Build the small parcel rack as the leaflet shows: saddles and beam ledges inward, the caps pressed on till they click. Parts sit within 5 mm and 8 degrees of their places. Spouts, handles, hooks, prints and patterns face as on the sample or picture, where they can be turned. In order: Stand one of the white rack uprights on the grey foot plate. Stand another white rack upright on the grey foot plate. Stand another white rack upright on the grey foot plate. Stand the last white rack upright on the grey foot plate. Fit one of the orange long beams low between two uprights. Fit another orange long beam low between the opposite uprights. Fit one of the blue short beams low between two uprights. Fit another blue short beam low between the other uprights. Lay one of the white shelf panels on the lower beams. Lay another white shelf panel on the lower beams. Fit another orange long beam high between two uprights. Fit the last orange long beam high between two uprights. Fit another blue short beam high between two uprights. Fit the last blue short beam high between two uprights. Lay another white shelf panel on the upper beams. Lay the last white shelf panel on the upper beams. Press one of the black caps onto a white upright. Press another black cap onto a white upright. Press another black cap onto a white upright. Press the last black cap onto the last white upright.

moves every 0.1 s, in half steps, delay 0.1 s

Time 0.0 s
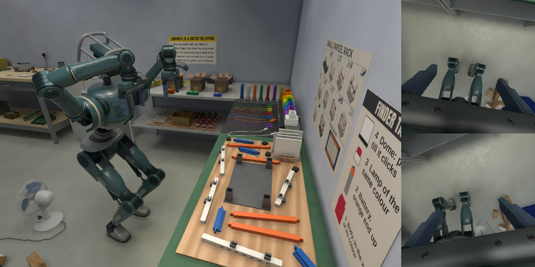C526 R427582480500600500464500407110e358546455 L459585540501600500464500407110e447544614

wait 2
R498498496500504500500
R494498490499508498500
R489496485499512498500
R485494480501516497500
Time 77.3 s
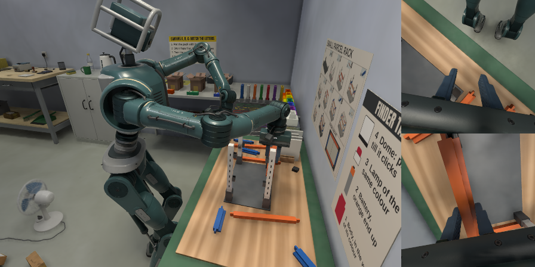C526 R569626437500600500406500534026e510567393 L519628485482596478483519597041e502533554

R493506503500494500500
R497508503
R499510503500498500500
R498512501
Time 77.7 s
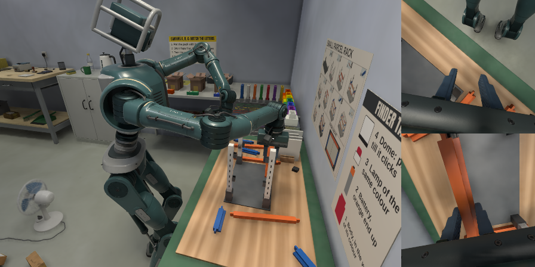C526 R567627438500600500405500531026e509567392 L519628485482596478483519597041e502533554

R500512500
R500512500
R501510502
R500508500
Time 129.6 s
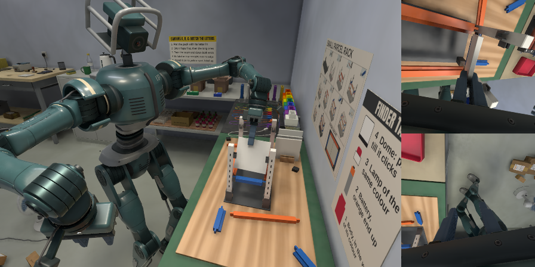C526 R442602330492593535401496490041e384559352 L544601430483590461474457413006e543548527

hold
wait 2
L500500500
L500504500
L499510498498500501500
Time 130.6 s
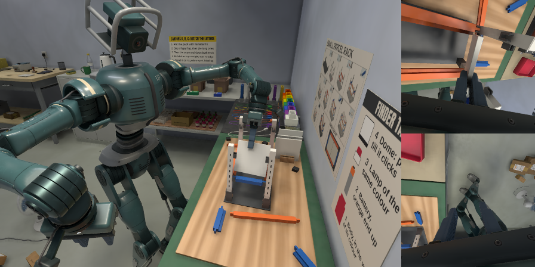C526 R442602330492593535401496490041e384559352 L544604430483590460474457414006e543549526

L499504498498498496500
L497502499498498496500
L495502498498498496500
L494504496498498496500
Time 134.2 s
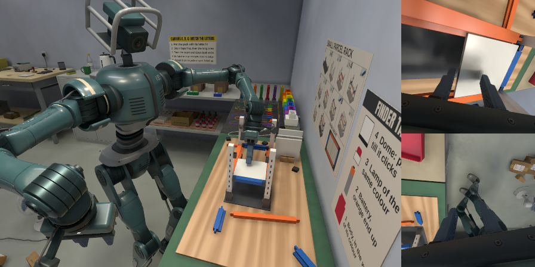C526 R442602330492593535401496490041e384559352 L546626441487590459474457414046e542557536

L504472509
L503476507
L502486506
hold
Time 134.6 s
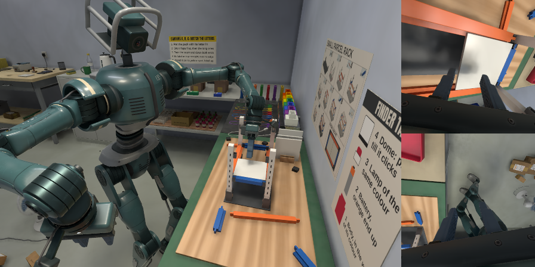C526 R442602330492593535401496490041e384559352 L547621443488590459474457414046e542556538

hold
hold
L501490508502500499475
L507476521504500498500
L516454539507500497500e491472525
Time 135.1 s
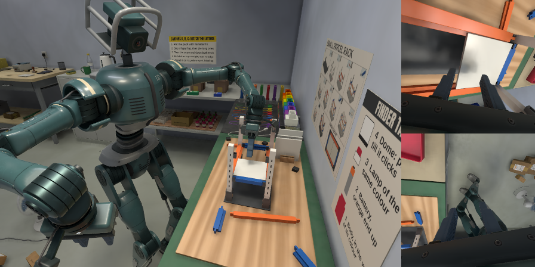C526 R442602330492593535401496490041e384559352 L547620443488590459474457413042e541555539

L522436554510500498500
L525426561512500497500
L527424565514500496500
L528432568514500496500
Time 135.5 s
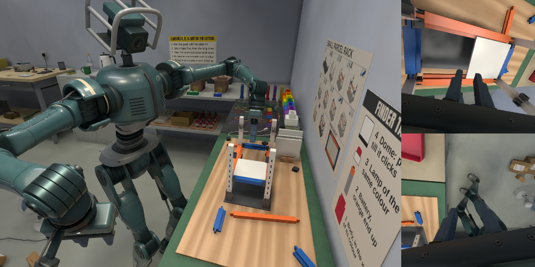C526 R442602330492593535401496490041e384559352 L552607454490593465473464411021e539550546

L534446570514500496500
L542472576514500496500
L551500581514500496500e486500530
L560520577514500496500e488504524
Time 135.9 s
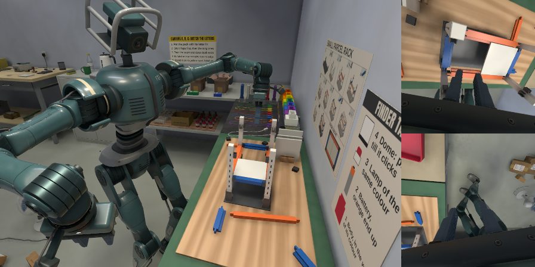C526 R442602330493593535401496490041e384559352 L561596472493597476472475407021e534547556

L566532570514500496500e496508510
L573544552514500496500e508510488
L583550533515498494500e518508466
L590554519515498494500e524506449
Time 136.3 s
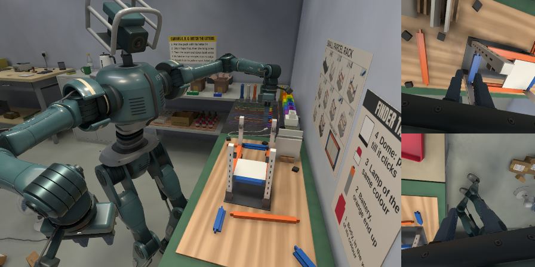C526 R442602330492593535401496490041e384559352 L576604485496599486472485405021e536549554

L590554513515500494500e528508436
L584552509513500495500e526514433
L572550507511500495500e523518434
L551542503509500496500
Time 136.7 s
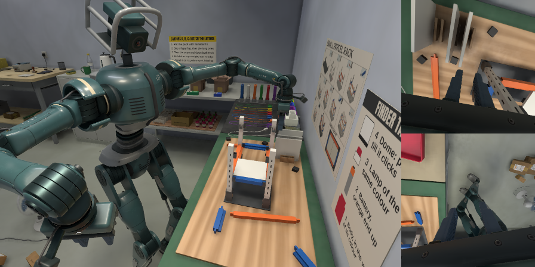C526 R442602330492594535401496490041e384559352 L595615488499600496472496404021e541552540

L528532499
L511520500501500497500
L504512498
hold
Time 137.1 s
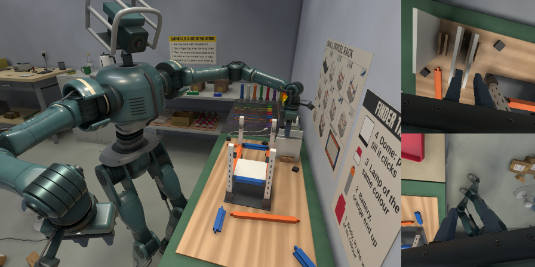C526 R442602330492593535401496490041e384559352 L600621489500600499472500404021e542554536

hold
hold
hold
L501506502
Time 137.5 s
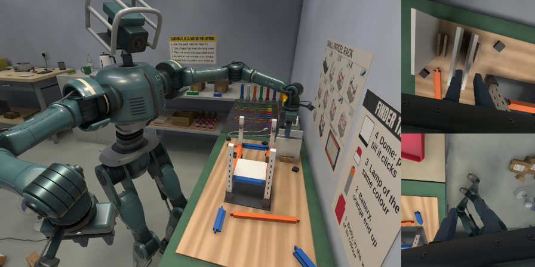C526 R442602330492593535401496490041e384559352 L600622489501600499472500404021e542554536

L501516502
L500528500
L500536500
L500534500
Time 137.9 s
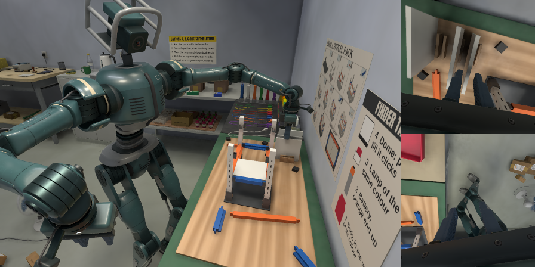C526 R442602330492593535401496490041e384559352 L600626489501600499472500404021e542556535

L500528500
L500518500
L500508500
hold
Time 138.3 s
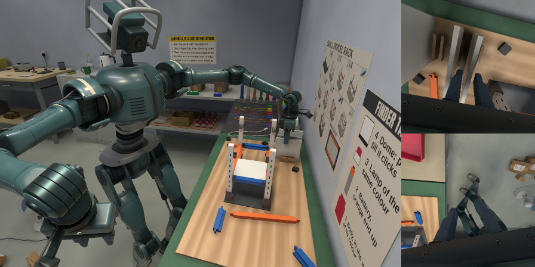C526 R442602330492593535401496490041e384559352 L601632489501600499472500404021e542558534

hold
L500500500500500500479
hold
hold
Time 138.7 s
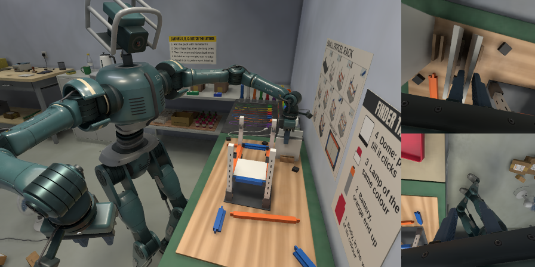C526 R442602330492593535401496490041e384559352 L600632489501600499472500404007e542558534

hold
hold
L500498500
L500492500
L500480500
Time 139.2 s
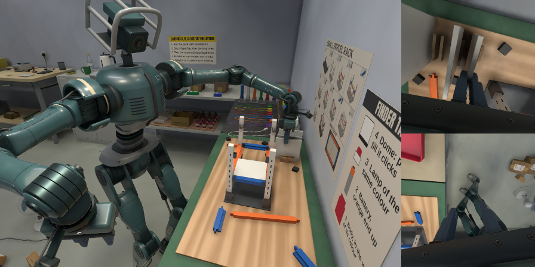C526 R442602330492593535401496490041e384559352 L600632489501600499472500404007e542558534

L500468500
L500460500
L500456500
L500466500
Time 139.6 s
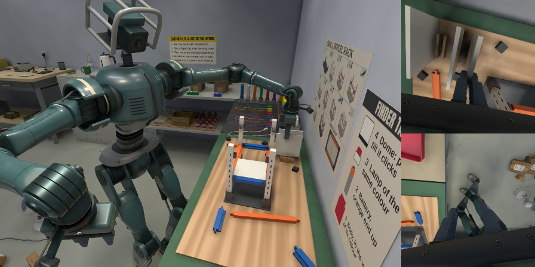C526 R442602330492593535401496490041e384559352 L600623489501600499472500404007e542555536

L500480500
L500490500
hold
hold
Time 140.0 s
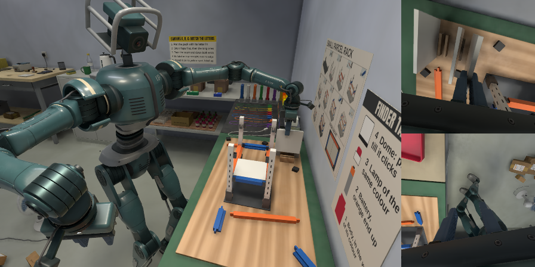C526 R442602330492593535401496490041e384559352 L600620489501600499472500404007e542554536

hold
L495486498
L489466494498500501500
L479438491494500502500
L470416486491500504500e487462527
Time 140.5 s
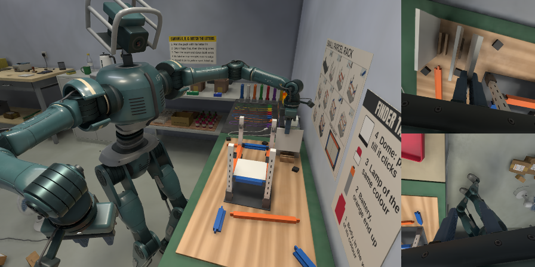C526 R442602330492593535401496490041e384559352 L599617488500600499472499404007e542553537

L466400486489500505500
L463396485489500505500
L463396485489502505500
L465398484490502506500
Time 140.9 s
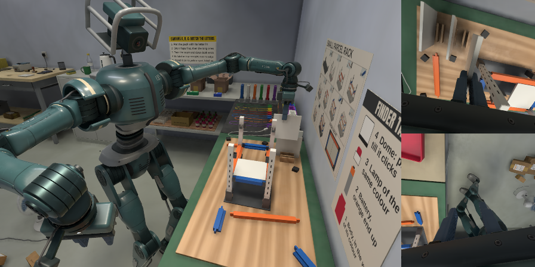C526 R442602330492593535401496490041e384559352 L592597485498600491472491404007e539545543

L464396482490500506500
L464398480489500505500
L464414470487502505500
L460438456483502507500e495478493
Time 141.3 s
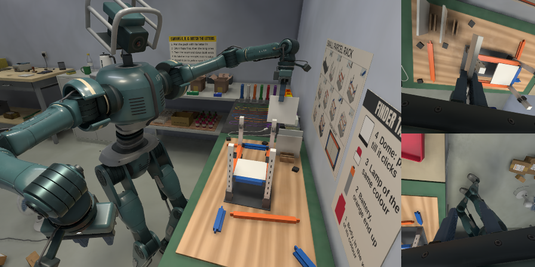C526 R442602330492593535401496490041e384559352 L584574482494598483472482406007e537539544

L455482445483500507500e498494501
L448524443483500507500e501514513
L443558452486500508500e499526524
L441578462488500507500
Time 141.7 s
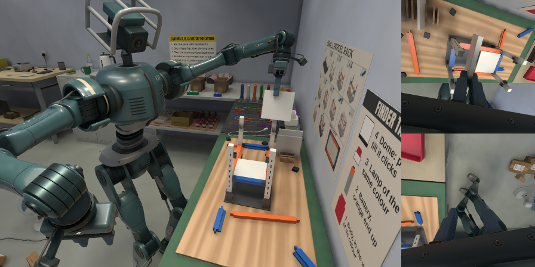C526 R442602330492593535401496490041e384559352 L574569471489595472472470409007e537537545

L439588467489500505500
L439586469491500504500
L444582469493502503500
L452574472493502503500
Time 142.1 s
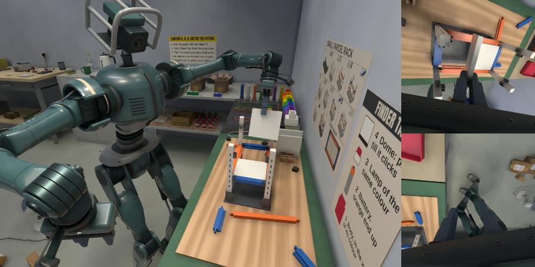C526 R442602330492593535401496490041e384559352 L561587463485592464474461412007e536545550

L466558482494500502500
L481540491
L492524497498500501500
L499512498
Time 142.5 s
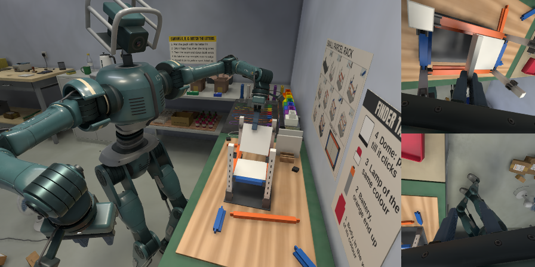C526 R442602330492593535401496490041e384559352 L553600458483590461474458413007e537550551

hold
L500500500
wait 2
L500500500
L499504498
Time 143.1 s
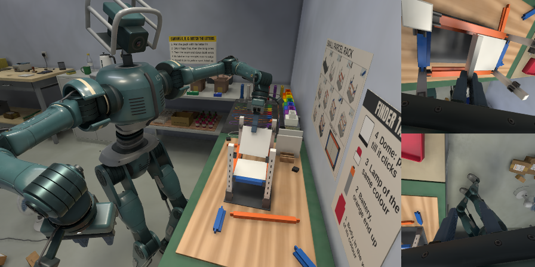C526 R442602330492593535401496490041e384559352 L553602458483590460474457413007e537550551

L499508498
L499512498
L501510497
L503508497
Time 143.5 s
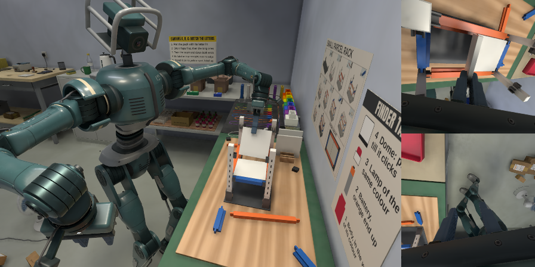C526 R442602330492593535401496490041e384559352 L553604458483590460474457414007e537551551

L501506497499500498500
L499504498498498496500e498492501
L497502499498498496500
L495502498498498496500
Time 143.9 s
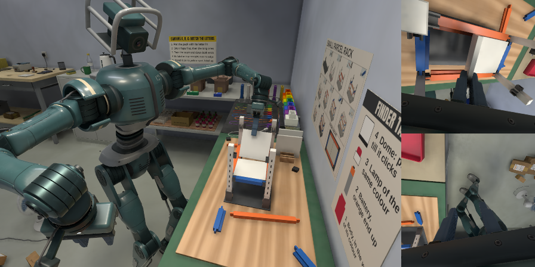C526 R442602330492593535401495490041e384560352 L553605457484590460474457414007e537550551

L494504496498498496500
L494504496498498496500
L495504493
L496502491
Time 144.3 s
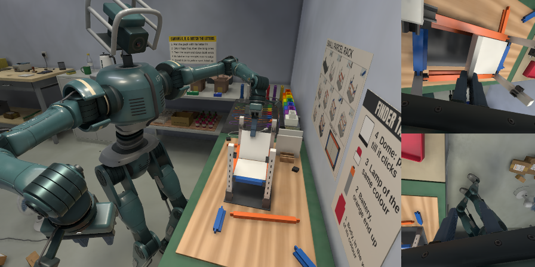C526 R442602330492593535401496490041e384559352 L552606456488590459474457414007e537550551

L497500493
L498500496
L499500498
hold
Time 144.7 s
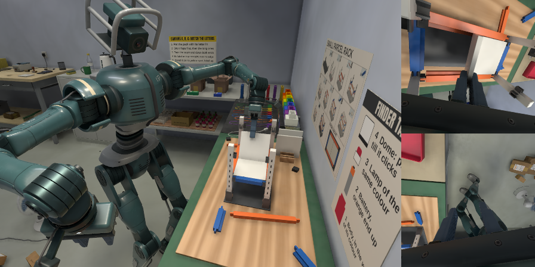C526 R442602330492593535401496490041e384559352 L551606455488590459474457414007e537550550

hold
hold
hold
L500500500500500500510
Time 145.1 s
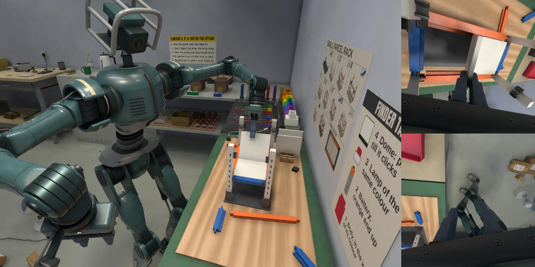C526 R442602330492593535401496490041e384559352 L551606455488590459474457414007e537550550

hold
hold
hold
L499500503500500500529
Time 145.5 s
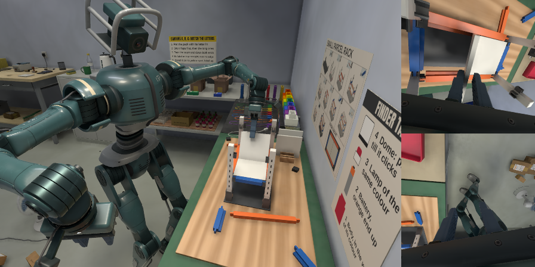C526 R442602330492593535401496490041e384559352 L551606455488590459474457414017e537550550

L500502506
L504504516
L507510527
L509516531
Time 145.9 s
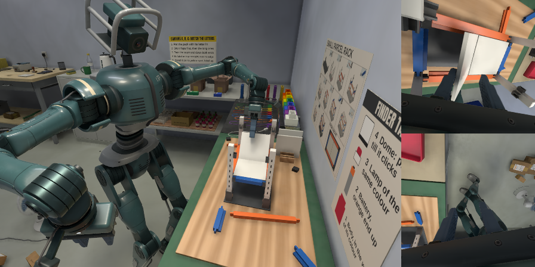C526 R442602330492593535401496490041e384559352 L552607458488590459474457414046e537551552

L510524530
L509532527
L507536521
L505536517
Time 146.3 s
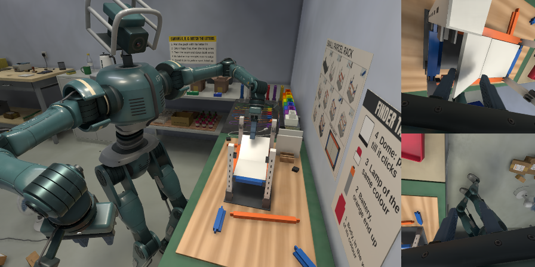C526 R442602330492593535401496490041e384559352 L554614464488590459474457414046e534554557

L503534512
L504530509
L502524506
L502520506
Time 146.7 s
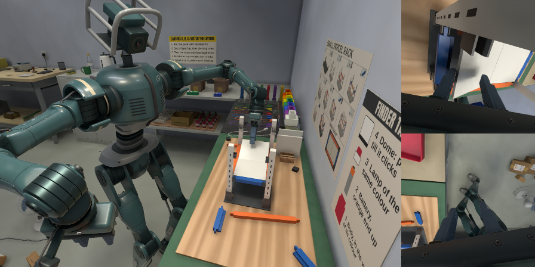C526 R442602330492593535401496490041e384559352 L555620466488590459474457414046e534556558

L501514508
L501504508
L502496510
L504486509
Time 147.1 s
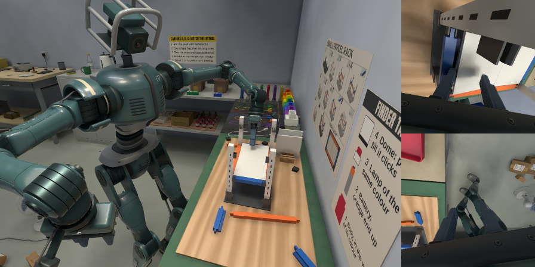C526 R442602330492593535401496490041e384559352 L555622468488590459474457414046e534557559

L505476511
L502474510
L501478508
L502486504
